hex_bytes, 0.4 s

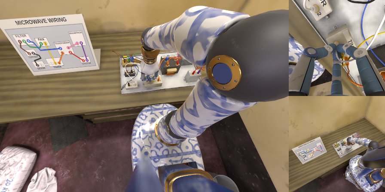R 24 527 345, 0 100 -1, 78 1 62, 0, tips 0 -9 146, 6 4 146, -6 3 146. Base. Head -7 66. Camera 1457, 0 91 41, 100 0 0

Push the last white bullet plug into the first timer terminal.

80280184F7FC80C800FED8007F380B80D80880F7F180881A800800800800800
